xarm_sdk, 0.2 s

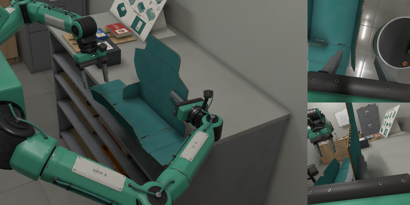R 680 -105 921, -3 100 4, 99 4 -10, 2. L 478 124 900, 6 -29 -95, -100 -5 -4, 74. Base. Camera -73 -1155 1777, 44 69 -57, 86 -51 5
right.set_servo_cartesian([679.8, -104.8, 920.5, -68.8, -83.6, -19.2])
right.set_gripper_position(19)
left.set_servo_cartesian([478.3, 124.2, 899.5, -177.5, -17.2, -87.7])
left.set_gripper_position(572)
base.move(0.0, 0.0, 0.0)

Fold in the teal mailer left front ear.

right.set_servo_cartesian([679.2, -103.9, 905.6, -74.0, -82.6, -14.0])
right.set_gripper_position(0)
left.set_servo_cartesian([428.4, 144.9, 891.1, -179.2, -12.2, -88.2])
base.move(0.0, -0.1, 0.0)
